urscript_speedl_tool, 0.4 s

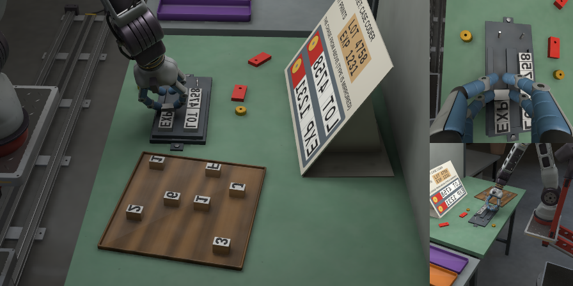R -113 873 1324, 16 90 41, 99 -15 -5, 5, tips 18 -12 144, 18 9 142, -18 21 146, -18 -20 146. Camera 927, 0 60 80, 100 1 0

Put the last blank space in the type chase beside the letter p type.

speedl(in_tool([-0.010, 0.000, 0.013, 0.18, 0.01, 0.09]), a=5)
rq_move(245)
set_thumb([0.000, 0.000, 0.000])
set_index([0.000, 0.000, 0.000])
set_middle([0.000, 0.000, 0.000])
set_ring([0.000, 0.000, 0.000])
